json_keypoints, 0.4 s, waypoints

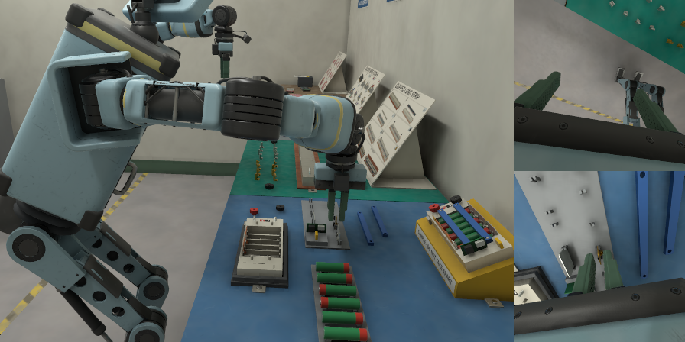R 557 -275 837, 0 -1 -100, 97 -22 0, 14. L 365 446 1071, 0 0 -100, 0 -100 0, 110. Base. Camera 220 -1155 1257, 16 93 -32, 99 -16 2
{"right": {"points": [557.2, -274.5, 957.0, 540.7, -271.6, 837.0, 573.9, -279.1, 837.1]}, "left": {"points": [365.0, 446.1, 1191.2, 364.8, 381.2, 1071.1, 364.8, 511.2, 1071.2]}, "base": [0.0, 0.0, 0.000]}

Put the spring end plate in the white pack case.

{"right": {"points": [557.4, -274.1, 957.0, 547.7, -272.7, 837.0, 567.2, -277.2, 837.0]}, "left": {"points": [365.1, 446.2, 1191.1, 364.9, 381.2, 1071.1, 364.9, 511.2, 1071.2]}, "base": [0.0, -0.2, 0.000]}
